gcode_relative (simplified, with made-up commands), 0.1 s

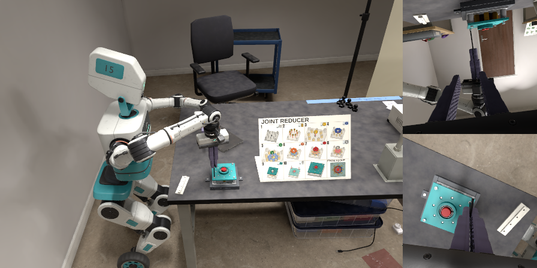R 478 -283 139, 0 0 -100, -98 -22 0, 3. L 461 -54 162, 0 -100 0, 100 0 0, 36. Base. Camera 451 -1253 990, -2 82 -57, 100 -2 -6

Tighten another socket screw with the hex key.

T1 G91 G1 X-0.4 Y0.2 Z-0.1 A0.2 B0.1 C-12.8 S0.0
